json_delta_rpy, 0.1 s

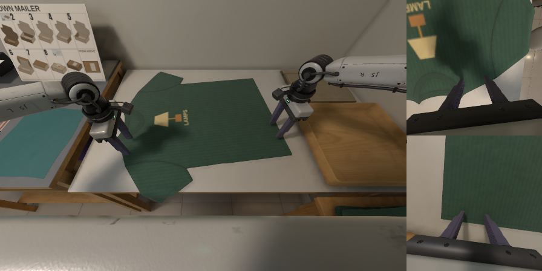R 508 -299 820, 0 0 -100, 99 13 0, 59. L 429 291 820, 0 0 -100, -99 -13 0, 59. Base. Head 0 56. Camera 141 0 1309, 56 0 -83, 0 -100 0

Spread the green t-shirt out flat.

{"right": {"position": {"x": 0.1, "y": 0.0, "z": -1.2}}, "left": {"position": {"x": 0.0, "y": 0.2, "z": -2.2}}}
